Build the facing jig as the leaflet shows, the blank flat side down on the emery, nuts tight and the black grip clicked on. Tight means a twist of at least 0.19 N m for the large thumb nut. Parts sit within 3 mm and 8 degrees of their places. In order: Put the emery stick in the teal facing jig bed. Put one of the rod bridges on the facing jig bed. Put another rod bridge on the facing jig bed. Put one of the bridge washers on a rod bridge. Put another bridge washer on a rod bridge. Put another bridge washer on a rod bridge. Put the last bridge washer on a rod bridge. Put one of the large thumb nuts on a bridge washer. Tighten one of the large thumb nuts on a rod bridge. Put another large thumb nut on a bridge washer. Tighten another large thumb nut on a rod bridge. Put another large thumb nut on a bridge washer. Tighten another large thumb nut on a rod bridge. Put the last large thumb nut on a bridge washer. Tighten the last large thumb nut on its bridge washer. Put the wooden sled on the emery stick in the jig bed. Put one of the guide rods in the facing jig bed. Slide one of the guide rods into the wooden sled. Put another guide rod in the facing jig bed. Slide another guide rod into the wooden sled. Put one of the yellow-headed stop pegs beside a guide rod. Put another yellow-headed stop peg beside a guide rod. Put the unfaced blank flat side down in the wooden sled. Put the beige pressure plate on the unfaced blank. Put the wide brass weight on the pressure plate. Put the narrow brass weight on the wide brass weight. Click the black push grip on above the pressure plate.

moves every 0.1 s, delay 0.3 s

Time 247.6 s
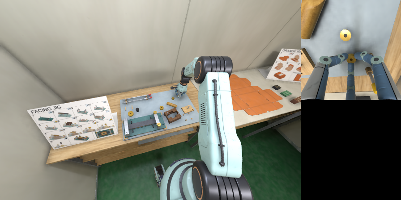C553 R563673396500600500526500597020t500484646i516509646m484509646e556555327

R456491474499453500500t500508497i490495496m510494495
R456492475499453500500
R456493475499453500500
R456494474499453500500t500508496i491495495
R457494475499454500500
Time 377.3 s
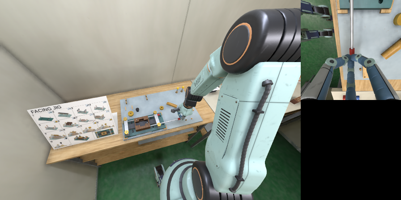C553 R561663336499600499528501596000t500493647i506504648m493504647e554523299

R489506497
R485502496
R481500495
R477499494
R473499493
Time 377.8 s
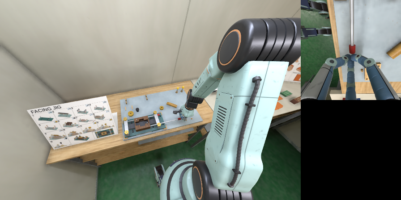C553 R559668335500600500528500596000t500493647i506504648m493504648e553525302

R471500493
R470500493t500505497
R471499493
R471499493t500506497i493496496m507496496
R473500494t500505498m506497497
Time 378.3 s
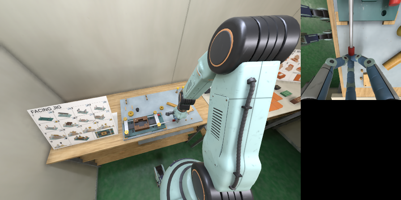C553 R546668332501600500528500596000t500493647i506504648m493504648e545524301

R477500495t500506498
R481500495
R485500496
R488500497
R489500498
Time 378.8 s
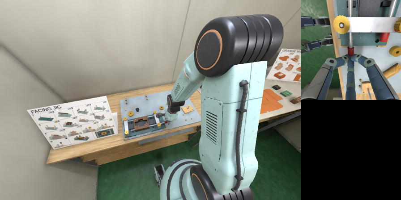C553 R532668329501600500528500596000t500493648i506504648m493504648e538524299

R489499498
R492500498
R496500499
R498500499
hold
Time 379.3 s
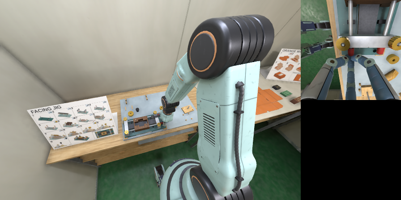C553 R525668327501600500528500596000t500493648i506504648m493504648e535524298

R499500500
Rm507496496
R499499500t500505497
R500496500t500500498i498497497m502498497
R502492501t500491499i507502498m494503498
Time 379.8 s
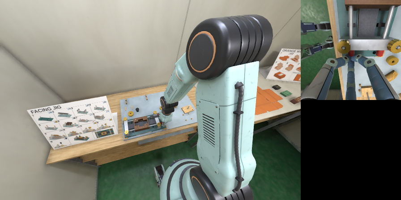C553 R525668327500600500528500596000t500494647i506505648m493504648e535524298

R505485505500498500500t500485499i512506499m488506499
R508481510500497500500t500487500i512507500
R513484521500494500500m492505501
R519490532500490500500
R523495540500487500500
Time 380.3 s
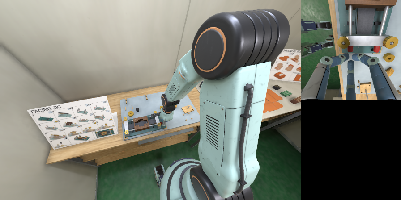C553 R527662329500600500526500597020t500481646i515508646m485509646e538521294

R525498543500486500500
R527498545500485499500
R526498544501485499500
R526498544501486500500
R526498545501486500500
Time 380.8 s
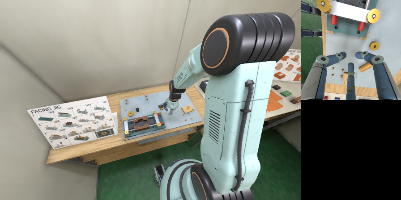C553 R539659350500600499502501600028t500478647i519511647m482511647e544525301

R526498545501485499500
R526498545501485499500
R526498544500486499500
R526498544500486500500
R526498544501486500500
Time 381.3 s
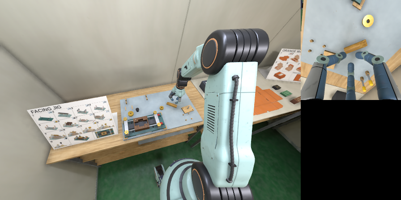C553 R554657377500600499472500596028t500478647i519511647m482511647e551534312

R526498544501486499500
R525498544501485499500
R525499543501486500500
R523502539501488500500
R519504531501490500500
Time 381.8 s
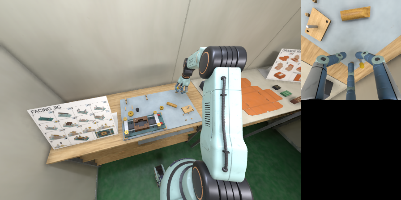C553 R567656399500600499449501586028t500478647i519511647m482511647e558550324

R511505520501493500500
R505505510
R502503503501499499500
R501501501
hold
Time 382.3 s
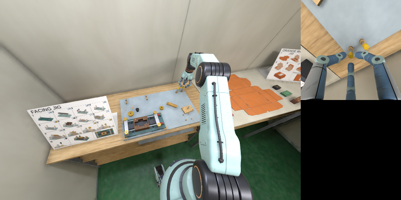C553 R575658413499600499436500577028t500478647i519511647m482511647e563567332

hold
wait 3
R499502500
R499505501
R499509501
R500512500
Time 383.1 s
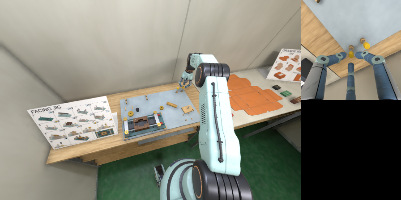C553 R575659413500600500436500577028t500478647i519511647m482511647e563567332

R500511500
R500508500
hold
hold
R500500500
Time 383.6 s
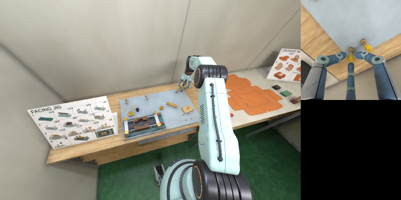C553 R575664414500600500436500577028t500478647i519511647m482511647e563570333

hold
Rt500505500i495497500m504497500
hold
Rt500505500m504497500
Rt500505500i495497500m505497500
Rt500505500i495497500m505498500
Rt500505500i495497500m505498500
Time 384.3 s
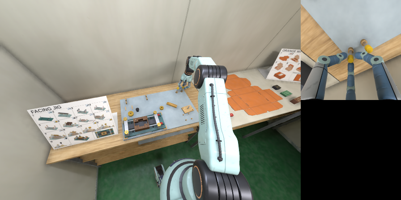C553 R575664413500600500436500577020t500483647i515509647m484509647e563570333

Rt500503498i495497497m505497497
Rt500510494i486492491m514492491
Rt500517490i478487484m522487484
Rt500519489i477487483m523487483
R500499500
